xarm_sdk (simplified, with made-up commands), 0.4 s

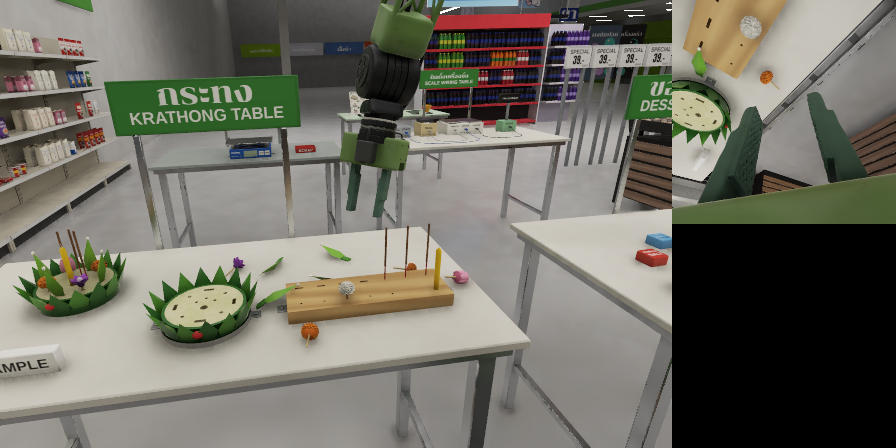R 727 38 243, 4 24 -97, -98 -16 -8, 43. Base. Camera 328 597 490, 60 -71 -36, -77 -63 -3
arm.set_servo_cartesian([726.8, 38.5, 242.6, -175.4, 13.2, -79.7])
arm.set_gripper_position(353)
base.move(0.0, 0.0, 0.0)

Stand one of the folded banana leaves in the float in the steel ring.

arm.set_servo_cartesian([805.0, 58.1, 183.1, -176.2, 16.6, -96.9])
